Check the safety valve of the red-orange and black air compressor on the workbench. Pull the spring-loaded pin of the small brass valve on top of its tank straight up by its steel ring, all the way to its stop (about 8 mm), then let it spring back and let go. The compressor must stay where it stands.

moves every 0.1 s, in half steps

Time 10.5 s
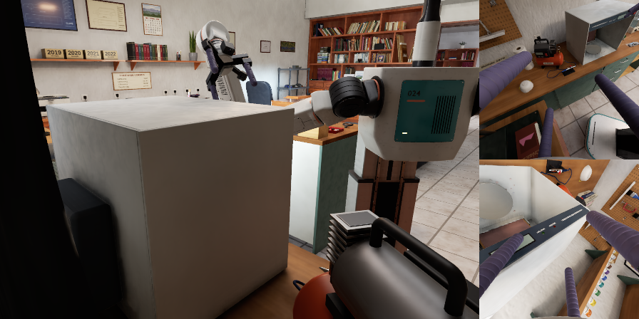C517 R494516454521555419598487516116e514564546 L662494405416542466459492591116e793491482

R503498503500500500494 L503498503
R513496502501498504500
R529496498504494511488
R546494492507488519500
R564494488509484526494
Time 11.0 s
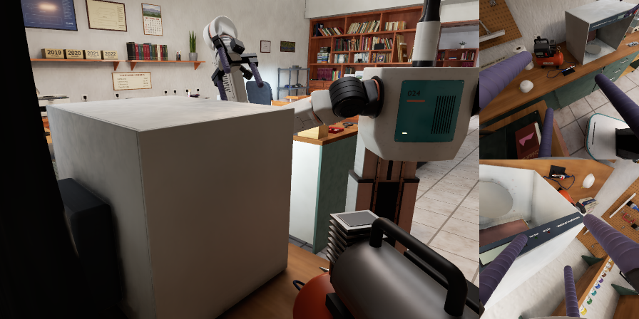C517 R502515452520560422597496522100e513562546 L662494405416542466459491591116e793491482

R575494484509482531500
R581496477509482531494
R582496473511482530500
R580498469511482530494
R576500464510480528500
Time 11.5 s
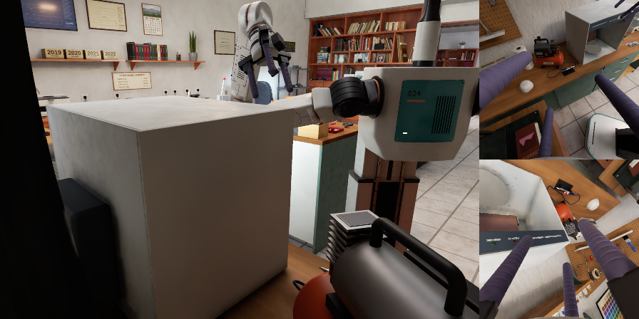C517 R521515445513571431591520537086e507553541 L662494405416542466459491591116e793491482

R573504461510480528494
R571506456511482530500e471438455
R567508451511482530494
R563510446509480531500
R558512441509480531494
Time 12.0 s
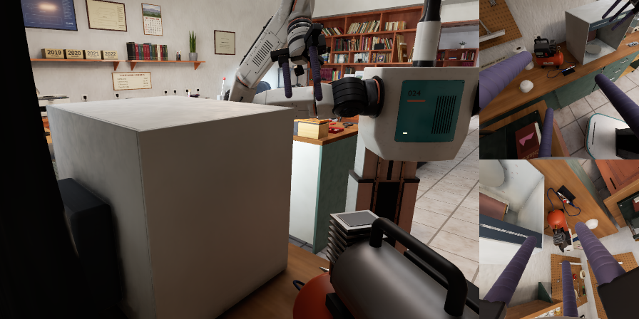C517 R540518432502580440573539556074e500536527 L662494405416542466459491591116e793491482

R553514439510482528500
R547518436510482528494
R540520433509482531500
R535524430509482531494
R530526428509482531500
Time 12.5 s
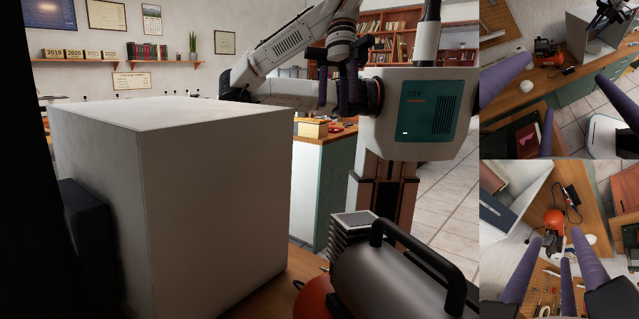C517 R553525411486585449546551573056e498520502 L662494405416542466459491591116e793491482

R523526426509482531494
R516530424509482531500
R509532425509480531494
R504534427508480529500
R495536425508482529494
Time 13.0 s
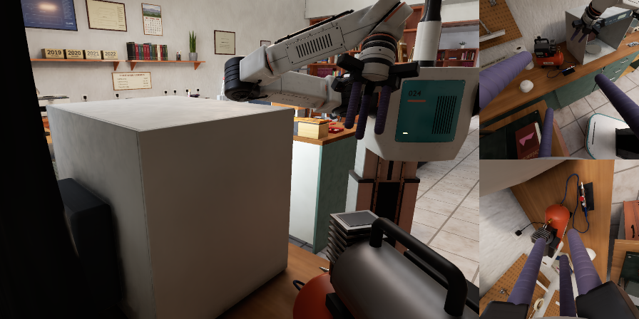C517 R556533391472584454520552583044e503511481 L662494405416542466459491591116e793491482

R489538427509482531500e522494441
R483542429509482531500
R477544430507482531500
R471544432507482531500
R467542442509482531500
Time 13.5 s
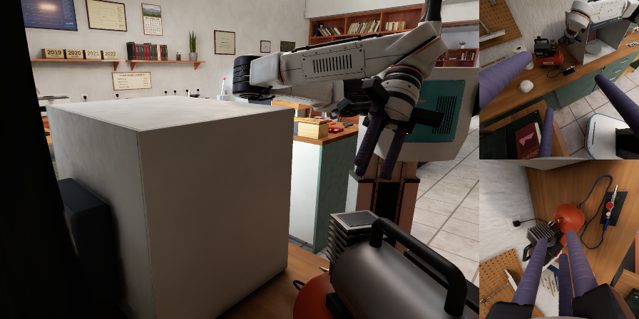C517 R551547369454577456487544589038e509509466 L662494405416542466459491591116e793491482

R464540451509482531500
R467534461507484525500
R470528470504488518500
R476520481501494510500
R483512489499498504500
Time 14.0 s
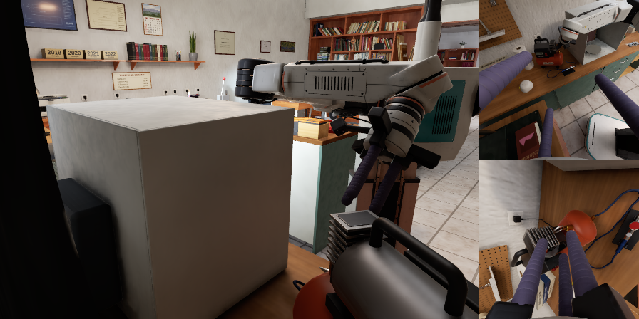C517 R543555360446571454470535589038e511511462 L662494405416542466459491591116e793491482

R490506495
hold
hold
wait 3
R501496504
hold
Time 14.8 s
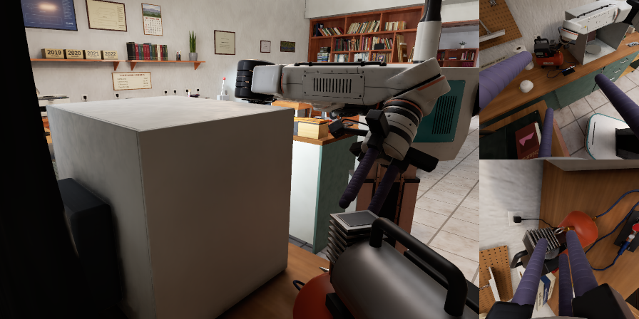C517 R543556359446571454470535589038e511511462 L662494405416542466459491591116e793491482

hold
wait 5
Re504484499
Re506470500
Re507468502
Re509466501
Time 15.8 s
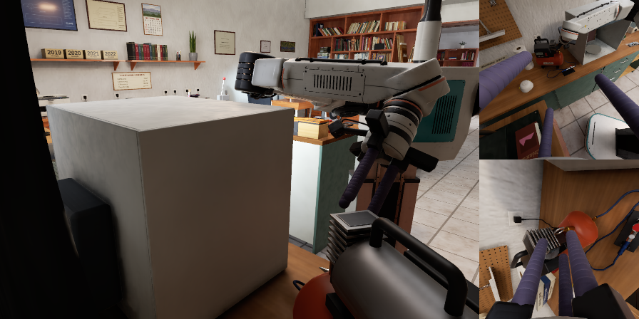C517 R543556359446571454470535589038e512506462 L662494405416542466459491591116e793491482

Re509466501
Re509468501
Re511468500
Re513466500
Re513464502
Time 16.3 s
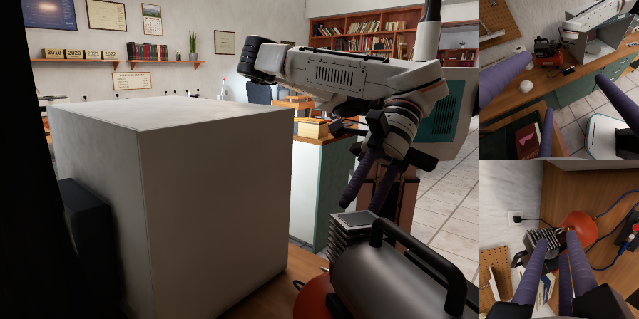C517 R543556359446571454470535589038e514497464 L662494405416542466459491591116e793491482

Re515464501
Re517462500
Re519462500
Re519462500
Re521462499
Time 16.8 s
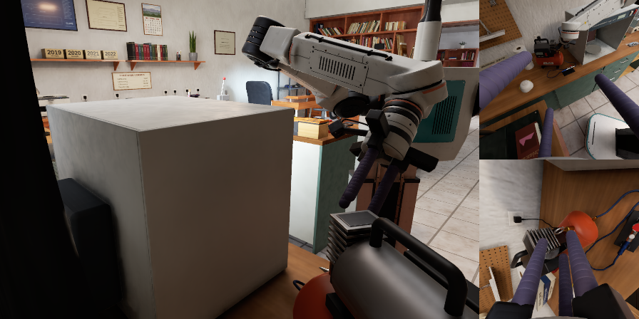C517 R543556359446571454470535589038e519486464 L662494405416542466459491591116e793491482

Re523462500
Re527462499
Re527460499
R499496503
Re510490499
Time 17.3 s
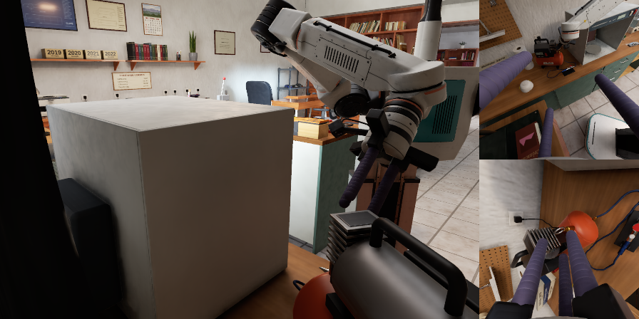C517 R543556359446570454470535589038e524477465 L662494405416542466459491591116e793490482

hold
L499498503
hold
hold
R495508498
R486518490
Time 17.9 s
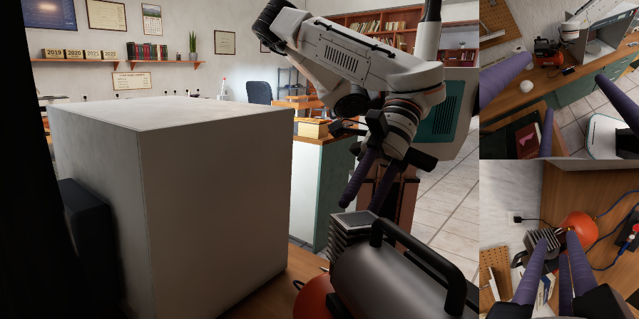C517 R542556359446571454470535589038e525477465 L662494405416542466459491591116e793491482

R479530484
R476534479
R474536480
R474530482
R480524486
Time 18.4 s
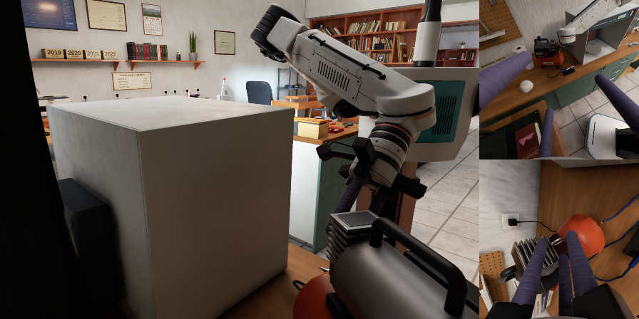C517 R536566353446571454471535589038e524482461 L662494405416542466459491591116e793491482

R486518490
R488512491
R492510494
R495506498
R497502499
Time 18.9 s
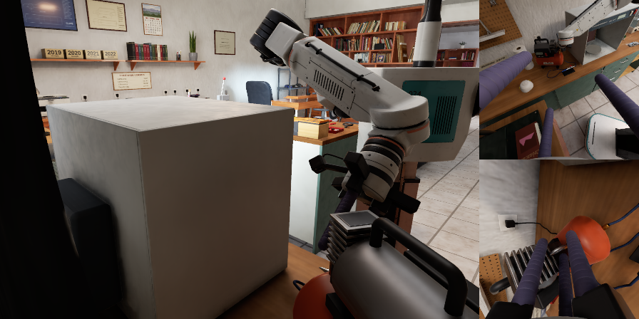C517 R533570350446571454470535589038e524485459 L662494405416542466459491591116e793491482

hold
hold
R499498504500500500479
hold
R501498502
hold
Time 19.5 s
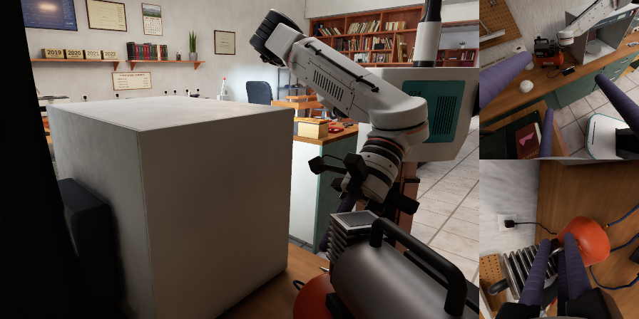C517 R532570351446571454470535589027e523485459 L662494405416542466459491591116e793491482

hold
hold
R500492500
R500488500
R500484500
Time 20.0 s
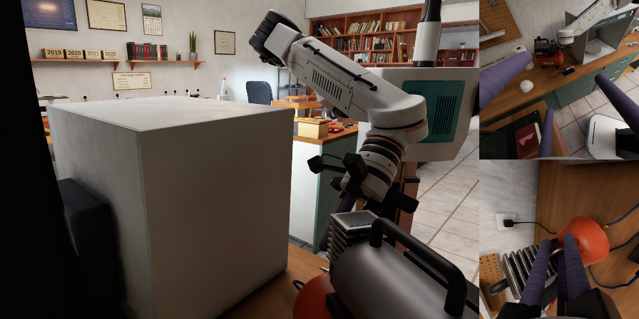C517 R532570351447572455470534589026e523485459 L662494405416542466459491591116e793491482

R500482500
R500482500
R500482500
hold
hold
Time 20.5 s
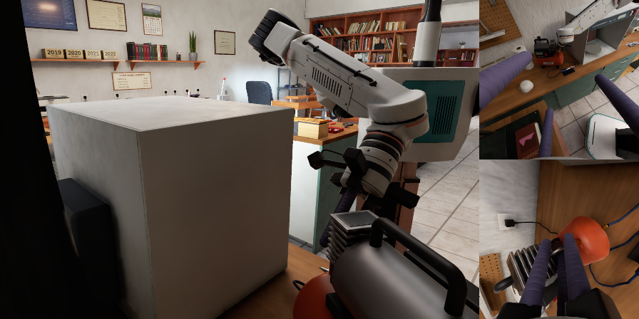C517 R532568351448572455470534589026e523484460 L662494405416542466459491591116e793491482

R500486500
R500484500
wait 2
R500492500
R500500500
R500506500
R500506500
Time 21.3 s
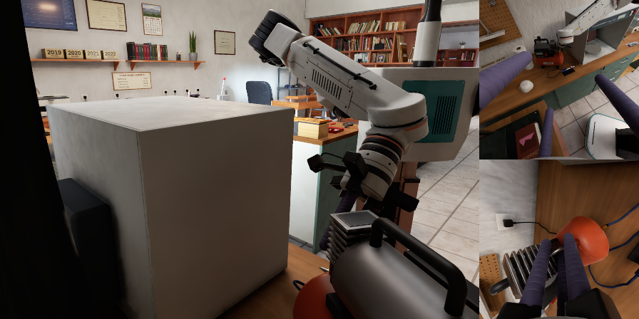C517 R532570351448572455470534589026e523485460 L662494405416542466459491591116e793491482

hold
hold
R500496500497502503515
R500496500497502503511
hold
hold
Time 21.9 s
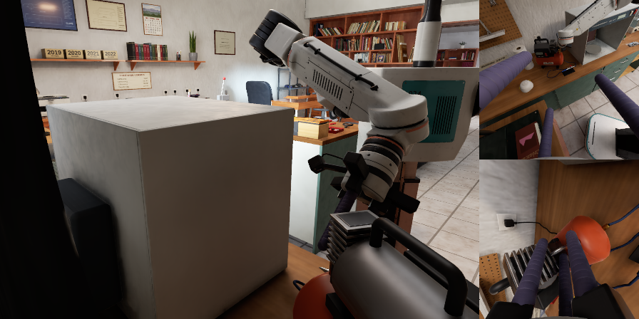C517 R532570350447571454470534589037e523485459 L662494405416542466459491591116e793491482

R499498504
R506490511
R517476517
R531458527
R543442538
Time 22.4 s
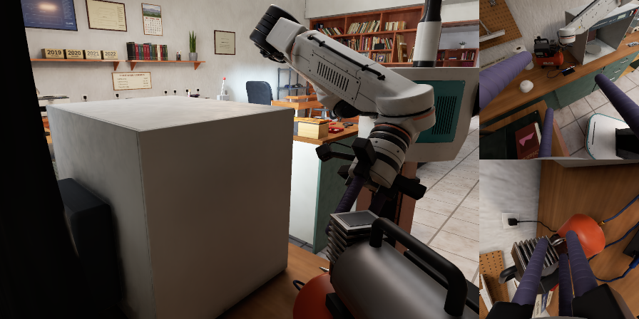C517 R536565353446571454470535589037e524482461 L662494405416542466459491591116e793491482

R553430547
R556426550500500500540
R553430547500500500540
R547436543500500500540
R535450534502502499540
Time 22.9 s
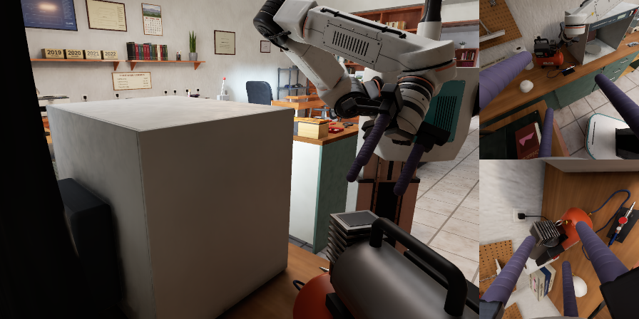C517 R551545367447570453469536588077e526472469 L662494405416542466459491591116e793491482

R526464525502502499539
R514480514
hold
hold
hold
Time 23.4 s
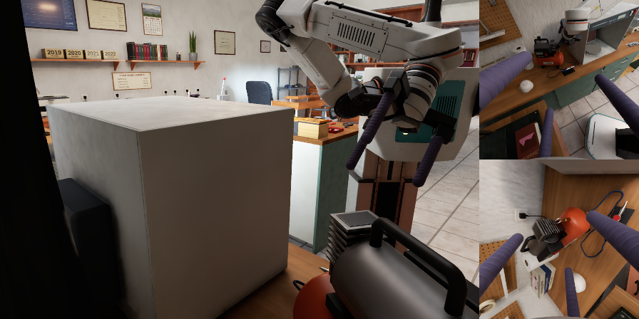C517 R554542369446571454470535589116e528469471 L662494405416542466459491591116e793491482

hold
hold
hold
hold
hold
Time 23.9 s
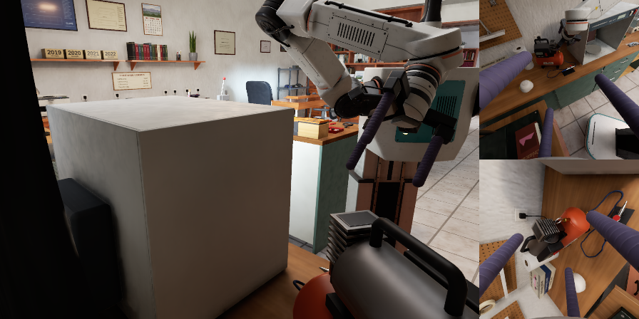C517 R554542369446571454470535589116e528469471 L662494405416542466459491591116e793491482

hold
hold
hold
hold
hold
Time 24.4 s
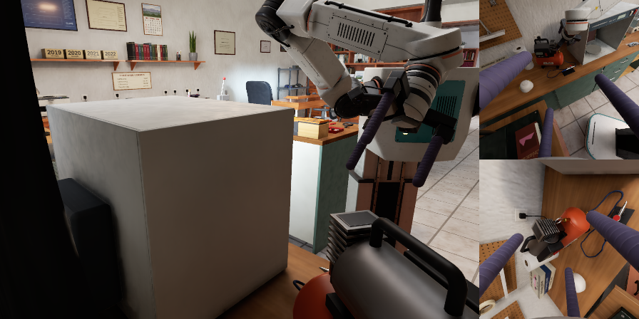C517 R554542369446571454470535589116e528469471 L662494405416542466459491591116e793491482

done
